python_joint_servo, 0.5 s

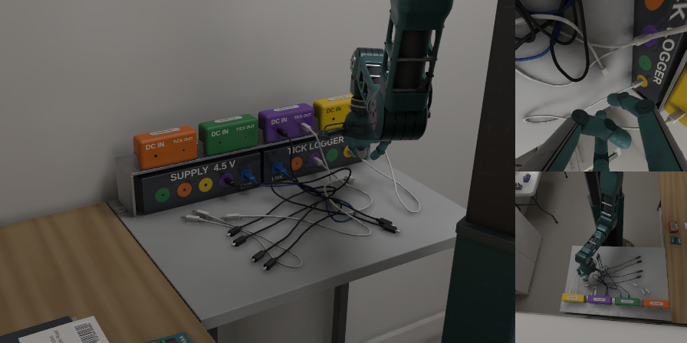R joints 47 7 93 4 -110 22, 331 -301 905, 18 -46 -87, 32 -81 50, 29, tips 0 30 107, 17 10 153, -17 10 152. Torso joints 826. Base. Camera -411 1004 1563, 57 -70 -43, -77 -63 0
arm.servo_j([0.826, 0.128, 1.628, 0.069, -1.923, 0.390])
arm.gripper.move(0.029)
arm.move_thumb(0.000, 0.030, 0.107)
arm.move_index(0.017, 0.010, 0.153)
arm.move_middle(-0.017, 0.010, 0.152)
torso.move(0.826)
base.move(0.000, 0.000, 0.000)

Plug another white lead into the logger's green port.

arm.servo_j([0.801, 0.232, 1.455, 0.150, -1.907, 0.610])
arm.gripper.move(0.030)
arm.move_middle(-0.017, 0.010, 0.153)
